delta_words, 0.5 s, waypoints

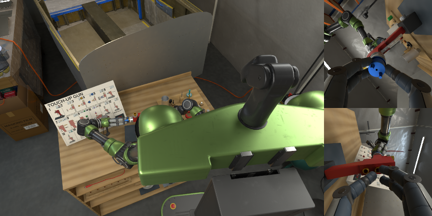R -68 1016 722, -99 0 -13, 0 -100 0, 4, tips 0 -11 146, 12 10 147, -12 10 147. L -232 1017 697, 99 -1 13, -9 69 72, 19, tips 0 18 144, 12 -18 146, -12 -18 146. Base. Camera 2066, -1 79 61, 100 1 0

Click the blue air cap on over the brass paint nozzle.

R right 0 open 1t500499500i500500500m500500500 L right 5 down 1 away 1 close 15t500478490i500523490m500522490 B500500500
